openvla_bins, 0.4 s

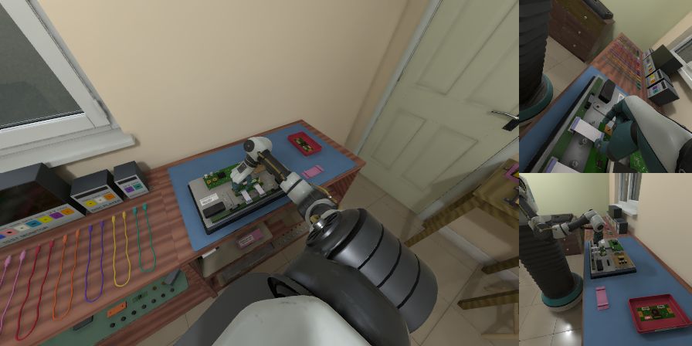R -78 75 782, 0 69 72, -87 35 -34, 17, tips 15 24 124, 16 69 126, 7 43 73, -10 41 63, -22 39 58. Base. Head -46 46. Camera 713, 0 -69 -72

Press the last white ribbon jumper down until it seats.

127 139 117 129 125 125 45 128 128 128 128 128 128 127 128 129 128 128 129 128 128 129 128 128 128 128 128
